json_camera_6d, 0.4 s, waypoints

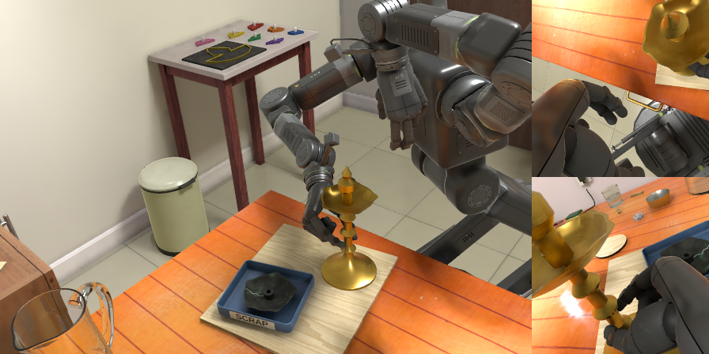R 161 125 1024, 63 70 -35, -75 41 -52, 9, tips 15 30 124, 15 64 126, 7 45 63, -10 43 56, -22 42 51. L 246 -95 1002, 13 47 88, -28 -83 48, 59, tips 15 -10 125, 24 -83 126, 6 -83 126, -10 -41 66, -21 -40 59. Base. Camera 758, -10 -84 -53
{"right": {"position": [0.161, 0.125, 1.024], "rotation": [0.220, -0.586, -0.780, -0.746, 0.415, -0.522], "gripper": 0.009, "thumb": [0.015, 0.030, 0.124], "index": [0.015, 0.064, 0.126], "middle": [0.007, 0.045, 0.063], "ring": [-0.010, 0.043, 0.056], "little": [-0.022, 0.042, 0.051]}, "left": {"position": [0.246, -0.095, 1.002], "rotation": [-0.951, 0.308, -0.024, -0.280, -0.829, 0.483], "gripper": 0.059, "thumb": [0.015, -0.010, 0.125], "index": [0.024, -0.083, 0.126], "middle": [0.006, -0.083, 0.126], "ring": [-0.010, -0.041, 0.066], "little": [-0.021, -0.040, 0.059]}, "base": [0.000, 0.000, 0.000]}

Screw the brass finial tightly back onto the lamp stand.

{"right": {"position": [0.161, 0.125, 1.024], "rotation": [0.220, -0.584, -0.781, -0.745, 0.415, -0.521], "gripper": 0.024, "thumb": [0.015, 0.020, 0.124], "index": [0.015, 0.074, 0.126], "middle": [0.006, 0.043, 0.073], "ring": [-0.010, 0.041, 0.063], "little": [-0.022, 0.040, 0.057]}, "left": {"position": [0.246, -0.096, 1.001], "rotation": [-0.951, 0.308, -0.024, -0.280, -0.829, 0.483], "gripper": 0.058, "thumb": [0.015, -0.010, 0.124], "index": [0.024, -0.084, 0.126], "middle": [0.006, -0.083, 0.125], "ring": [-0.010, -0.041, 0.065], "little": [-0.021, -0.040, 0.059]}, "base": [0.000, 0.000, 0.000]}
